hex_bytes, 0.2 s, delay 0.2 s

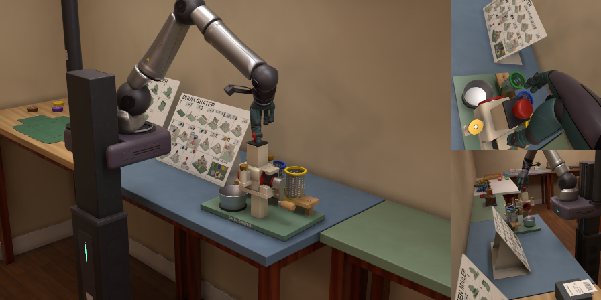R 100 581 1843, 3 100 2, -3 -2 100, 85, tips 15 -3 124, 24 97 125, 6 97 125, -10 41 65, -21 39 59. Base. Camera 1759, 0 32 95, 100 0 0

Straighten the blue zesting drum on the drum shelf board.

7FA80179C8008008001CD800800800800800800800800800800800800800800800800800800
